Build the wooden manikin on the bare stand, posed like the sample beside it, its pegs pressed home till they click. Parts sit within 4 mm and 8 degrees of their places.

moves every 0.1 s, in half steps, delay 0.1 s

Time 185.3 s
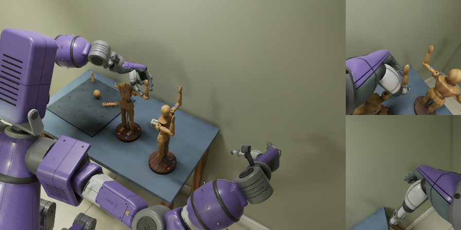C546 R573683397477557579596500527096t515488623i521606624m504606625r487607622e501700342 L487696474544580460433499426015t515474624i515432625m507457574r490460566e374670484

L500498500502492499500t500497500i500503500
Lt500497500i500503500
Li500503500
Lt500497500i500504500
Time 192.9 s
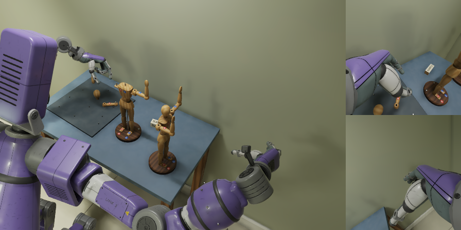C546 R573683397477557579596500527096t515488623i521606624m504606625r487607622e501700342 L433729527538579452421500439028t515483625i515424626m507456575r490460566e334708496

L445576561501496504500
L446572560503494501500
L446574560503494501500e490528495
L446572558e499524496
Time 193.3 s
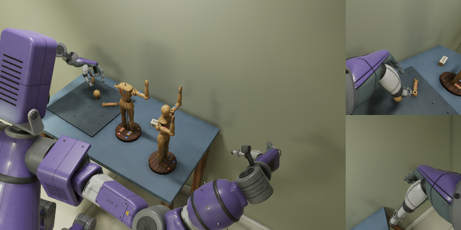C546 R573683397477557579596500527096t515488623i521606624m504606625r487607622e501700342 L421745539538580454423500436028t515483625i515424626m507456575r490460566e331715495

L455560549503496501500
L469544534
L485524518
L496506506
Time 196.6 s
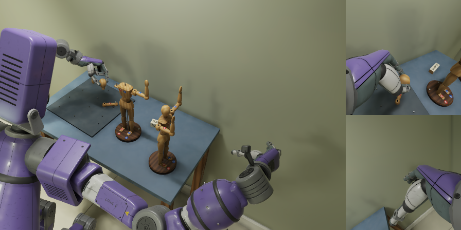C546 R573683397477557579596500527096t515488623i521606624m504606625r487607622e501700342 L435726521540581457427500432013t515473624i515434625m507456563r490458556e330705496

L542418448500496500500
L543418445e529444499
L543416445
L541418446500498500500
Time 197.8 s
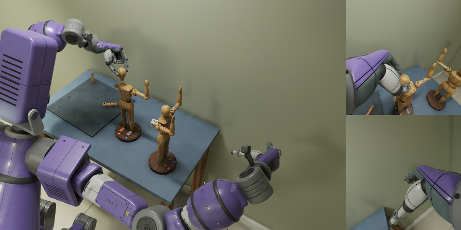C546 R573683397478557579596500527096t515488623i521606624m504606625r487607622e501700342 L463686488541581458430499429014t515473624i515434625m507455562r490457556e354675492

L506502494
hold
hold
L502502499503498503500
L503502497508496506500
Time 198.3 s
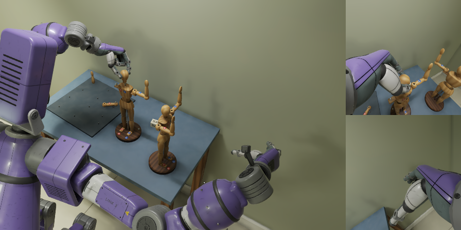C546 R573683397477557579596500527096t515488623i521606624m504606625r487607622e501700342 L465687487541581459430500429014t515473624i515434625m507455562r490457556e357674491

L503506497
L501512497
L500514500
L498512501t501476492
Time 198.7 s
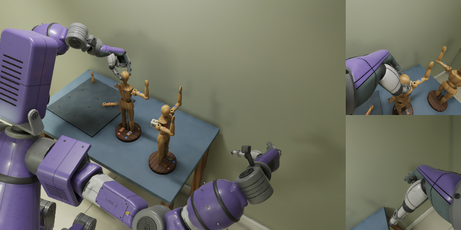C546 R573683397477557579596500527096t515488623i521606624m504606625r487607622e501700342 L465688486540583462431500428014t515473624i515434625m507455562r490457556e357673490

L500508500
L500506500
hold
hold
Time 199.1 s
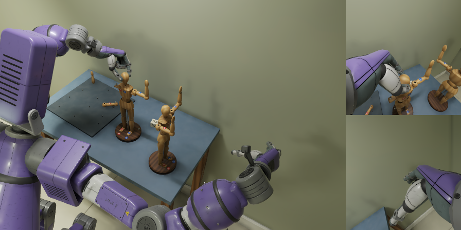C546 R573683397477557579596500527096t515488623i521606624m504606625r487607622e501700342 L465689486540583462431501428014t515473624i515434625m507455562r490457556e357674491

L500508500
L500510500
L500512500
L500514500
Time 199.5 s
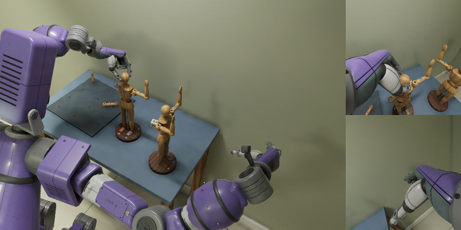C546 R573683397477557579596500527096t515488623i521606624m504606625r487607622e501700342 L465690486541583462431501428013t515473624i515434625m507455562r490457556e357675491

hold
hold
hold
L500504500
L500498500t500482495i503520494
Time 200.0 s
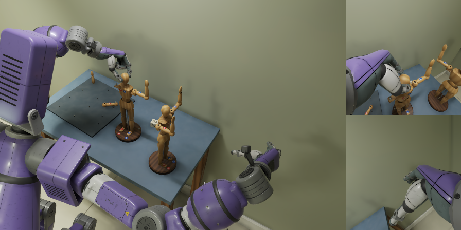C546 R573683397477557579596500527096t515488623i521606624m504606625r487607622e501700342 L465690486541583462431501428013t515473624i515434625m507455562r490457556e357675491

L500498500t500494499i501507499
Lt500501500i500499500
hold
Lt500501500i500499500
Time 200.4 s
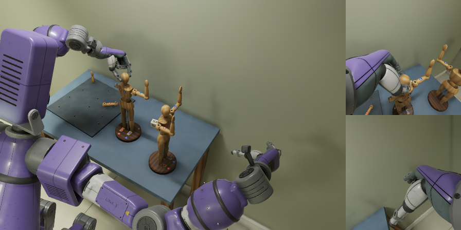C546 R573683397477557579596500527096t515488623i521606624m504606625r487607622e501700342 L465690486540583462431501428016t515475624i515432626m507455562r490457556e357674491

Lt500502500i500498500
Lt500505500i500495500m500501502r500501502
Lt500507500i500492499m500501506r500501505
Li500494500r500503506
Lt500503500m499500506r500502506
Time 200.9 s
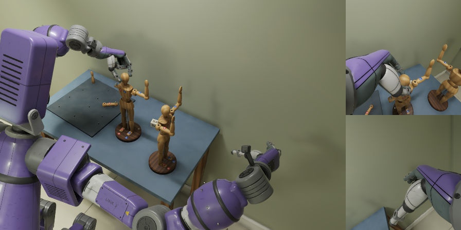C546 R573683397477557579596500527096t515488623i521606624m504606625r487607622e501700342 L465690486540583462431500428023t515479624i515427625m507456565r490458558e357674491

L500496500m499500506r500501505
L500482500r500500504
L497468497497500499500t500502500i500499500m500500503
L486468490494500496500m500500502
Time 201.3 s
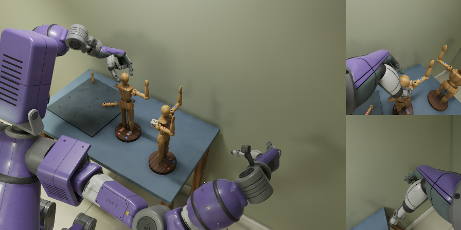C546 R573683397477557579596500527096t515488623i521606624m504606625r487607622e501700342 L465687486540583462431500428028t515482624i515424626m506456573r490460565e357673490

L475476483490500491500e465496503
L470484479490500489500
L475492481490500491500
L486498490
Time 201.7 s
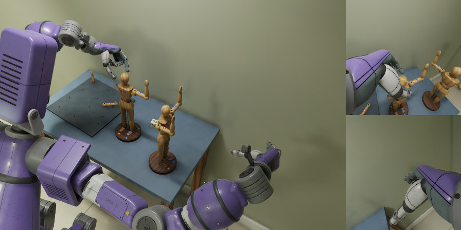C546 R573683397477557579596500527096t515488623i521606624m504606625r487607622e501700342 L461683483545579458431500428029t515484624i515423626m506456574r490460566e352673491

hold
hold
L499506498
L497510499498502501500
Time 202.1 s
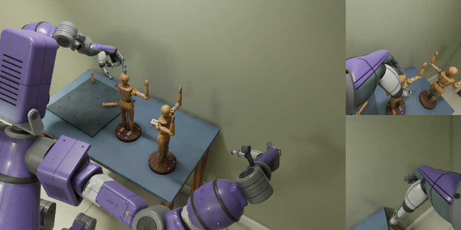C546 R573683397477557579596500527096t515488623i521606624m504606625r487607622e501700342 L459683481546577456431500428030t515484624i515423626m506456574r490460566e349674492

L498514501
L499516503
L501520502
L501526502
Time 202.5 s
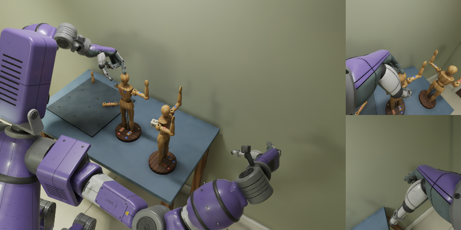C546 R573683397477557579596500527096t515488623i521606624m504606625r487607622e501700342 L459684481547576455430500428029t515484624i516424625m506456574r490460566e349675492

L501530502
L501532502
L501528502i497498500
hold
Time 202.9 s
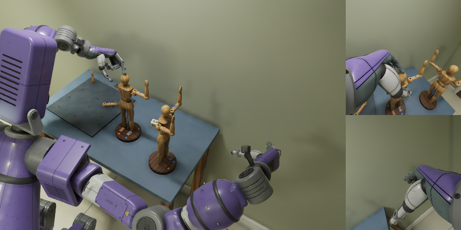C546 R573683397477557579596500527096t515488623i521606624m504606625r487607622e501700342 L459686481548575455430502428029t515484624i518423625m506456574r490460566e348677493

hold
L503504501
L503486501496498508500t500497500i496501500
L496484508498492507500t501495500i498504500
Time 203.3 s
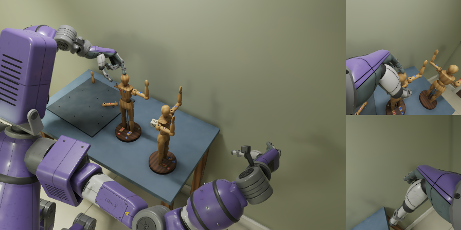C546 R573683397478557579596500527096t515488623i521606624m504606625r487607622e501700342 L459685481547576455430501428029t515484624i516423625m506456574r490460566e348677493

L487488511500484506500t500495500i500505500
L479496518501474508500t500499500i501501500
L476498523499466509500t500496499i501505499m500500499r500500499
L475498525499464509500t500499500i500503500m501500500r500500501e491484492
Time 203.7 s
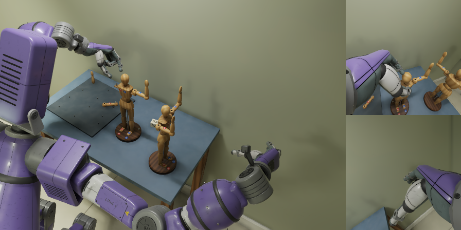C546 R573683397477557579596500527096t515488623i521606624m504606625r487607622e501700342 L455683485550578463444497417023t515479624i515426625m506456574r490460566e346671490

L473498526499464511500t500498500i500503500m501500500r500500501e499492496
L473502526499464511500t500493499i500507499m500500498r500500498e504498499
L473502526501464510500t500499500i500501500m499500500r500500499e508498499
L475510525501464510500t500501500i500498500r500500501e509502501
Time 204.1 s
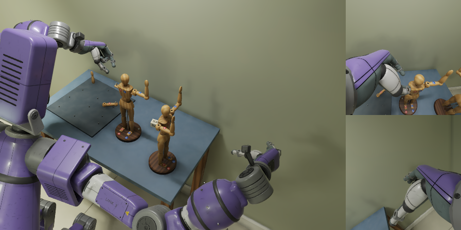C546 R573683397477557579596500527096t515488623i521606624m504606625r487607622e501700342 L449684491552582476468493405015t515474623i516433625m506456573r490460565e346670490

L475512525499464511500r500500501e506496498
L475520525499464511500t500502501m500500501r500500501e508500499
L475526525499466511500e511506502
L475536525499466511500e512510504
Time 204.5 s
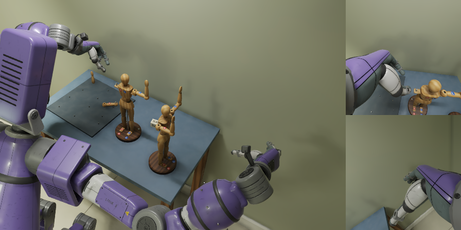C546 R573683397477557579596500527096t515488623i521606624m504606625r487607622e501700342 L444687497551585488491492401020t515478624i516429625m506457574r490460566e347670490

L477546525501464510500e507504502
L477562525501464510500
L475576525499464511500
L477590525499466509500e510524509
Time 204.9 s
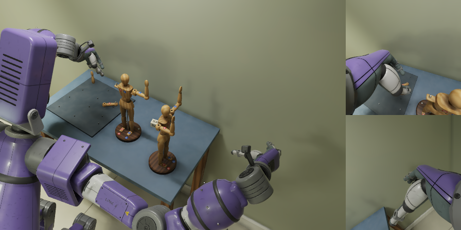C546 R573683397477557579596500527096t515488623i521606624m504606625r487607622e501700342 L438700503546589502521492403020t515478625i516429625m506457574r490460566e350673491

L478600522501468508500e509520508
L480604522501470508500e515524508
L480602522499470509500e518534511
L480600522499472509500e525542511
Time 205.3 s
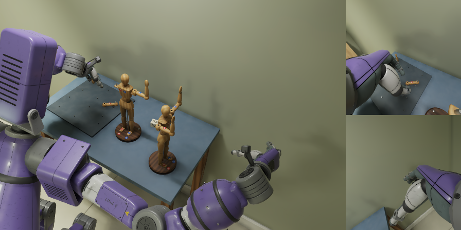C546 R573683397477557579596500527096t515488623i521606624m504606625r487607622e501700342 L434719508540591511541493409020t515478625i516429625m506457574r490460566e351677493

L480600522499472509500e525546511
L482602521501470508500e526546508
L480600523501470508500e530550507
L480604522501470508500e527554506
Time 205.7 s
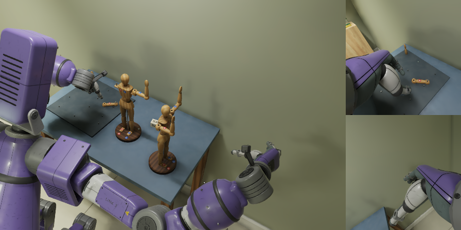C546 R573683397478557579596500527096t515488623i521606624m504606625r487607622e501700342 L429743513530594519562496421020t515478625i516429625m506457574r490460566e357689495

L480598522501472508500e528556503
L485578518500476506500e525544500
L489558512499484504500e515530499
L494528506501492502500e508516499
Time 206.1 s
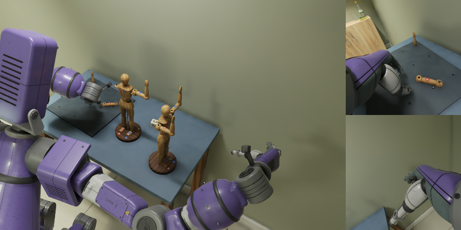C546 R573683397477557579596500527096t515488623i521606624m504606625r487607622e501700342 L425759517522595523574499433020t515478625i516429625m506457574r490460566e361697496

hold
L500500500
hold
L503500501
L510506509
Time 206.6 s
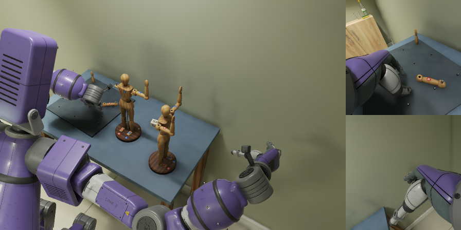C546 R573683397477557579596500527096t515488623i521606624m504606625r487607622e501700342 L425762517521595524575500434020t515478625i516429625m506457574r490460566e362699496

L517512520
L522518526499500503500
L524520528t500496500i499501501
L524518526t500494500i499503501
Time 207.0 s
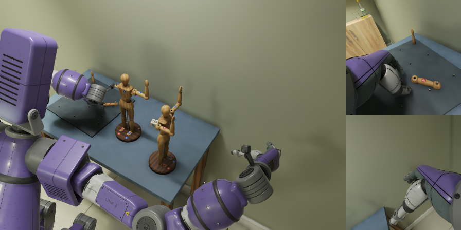C546 R573683397477557579596500527096t515488623i521606624m504606625r487607622e501700342 L428765522520595523575500434020t515478625i516429625m506457574r490460566e367702495

L520512523t500494500i500504500
L511508513t500494500i500507500
Lt500495500i500507500
L500500500t500495500i500506500
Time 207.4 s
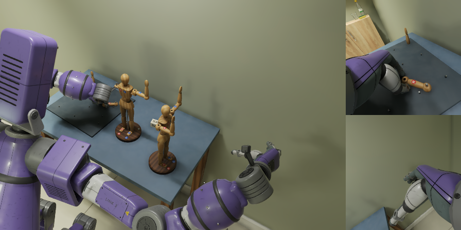C546 R573683397477557579596500527096t515488623i521606624m504606625r487607622e501700342 L432767525520595523575500434012t515471625i515432626m506457574r490460566e369704494

Lt500499499i500503499
Lt500494498i501508498m500500499r500500499
Lt501488496i502513496m500500497r500500497
Lt501484495i502515495
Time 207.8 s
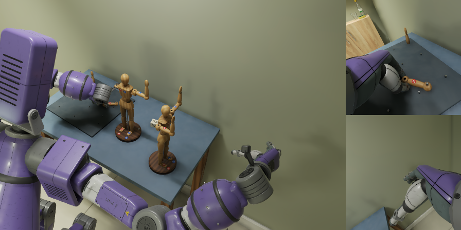C546 R573683397477557579596500527096t515488623i521606624m504606625r487607622e501700342 L432767526520595523575500434008t515469624i515437626m506457574r490460566e369704494

Lm500500497r500500497
L500496500m500500497r500500497
L501476496500502500500m500500497r500500497
L501452491500506500500m500500497r500500497e490466501
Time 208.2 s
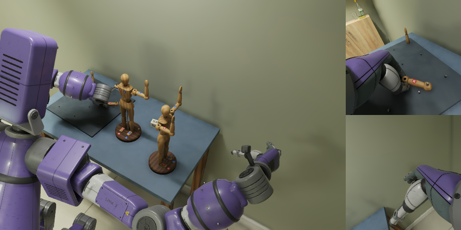C546 R573683397477557579596500527096t515488623i521606624m504606625r487607622e501700342 L432766525520595523575500434007t515469624i515437625m506456570r490460562e369703494

L501440478500518500500e478452503
L499438466500528500500m500500497r500499497
L499436460500534500500
L502432455500538500500m500500497r500499498
